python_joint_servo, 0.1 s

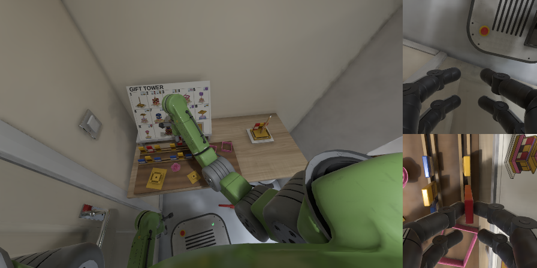R joints -23 12 44 67 103 164 134, 537 -14 996, 9 -1 -100, 99 -12 9, 4, tips 18 -11 147, 18 10 147, -18 16 147, -18 -16 146. L joints -4 -56 38 86 23 -81 38, 196 191 678, 0 0 -100, -98 -20 0, 21, tips 18 18 146, 18 -18 147, -18 -18 147, -18 18 147. Torso joints 754. Base. Head -14 53. Camera 104 -17 1592, 58 -14 -80, -24 -97 0
right.servo_j([-0.402, 0.211, 0.768, 1.165, 1.793, 2.868, 2.335])
right.gripper.move(0.004)
right.move_thumb(0.018, -0.011, 0.147)
right.move_index(0.018, 0.010, 0.147)
right.move_middle(-0.018, 0.016, 0.147)
right.move_ring(-0.018, -0.016, 0.146)
left.servo_j([-0.066, -0.977, 0.669, 1.504, 0.401, -1.413, 0.669])
left.gripper.move(0.021)
left.move_thumb(0.018, 0.018, 0.146)
left.move_index(0.018, -0.018, 0.147)
left.move_middle(-0.018, -0.018, 0.147)
left.move_ring(-0.018, 0.018, 0.147)
torso.move(0.754)
base.move(0.000, 0.000, 0.000)
head.move(-0.242, 0.930)

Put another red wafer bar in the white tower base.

right.servo_j([-0.402, 0.161, 0.959, 1.008, 1.834, 2.824, 2.377])
right.gripper.move(0.000)
right.move_thumb(0.018, -0.004, 0.145)
right.move_index(0.018, -0.001, 0.143)
right.move_middle(-0.018, 0.017, 0.147)
right.move_ring(-0.018, -0.017, 0.146)
left.servo_j([-0.066, -0.941, 0.615, 1.520, 0.400, -1.411, 0.669])
torso.move(0.759)
